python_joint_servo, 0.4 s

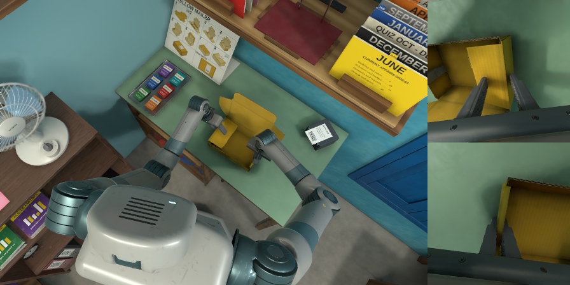R joints 39 30 -70 82 48 -76 67, 552 -195 22, 0 0 -100, 30 95 0, 9. L joints 23 -7 -10 75 17 -90 -2, 619 21 77, 7 -36 -93, 28 90 -32, 50. Torso joints 923. Base. Camera 90 -107 1369, 33 10 -94, 30 -96 0
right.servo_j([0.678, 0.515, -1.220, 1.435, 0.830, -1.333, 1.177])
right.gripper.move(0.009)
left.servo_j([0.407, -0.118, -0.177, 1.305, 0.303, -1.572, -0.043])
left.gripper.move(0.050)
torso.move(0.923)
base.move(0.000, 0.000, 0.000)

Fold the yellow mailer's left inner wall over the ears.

right.servo_j([0.678, 0.512, -1.220, 1.430, 0.831, -1.332, 1.175])
right.gripper.move(0.006)
left.servo_j([0.392, -0.151, -0.296, 1.313, 0.078, -1.549, 0.042])
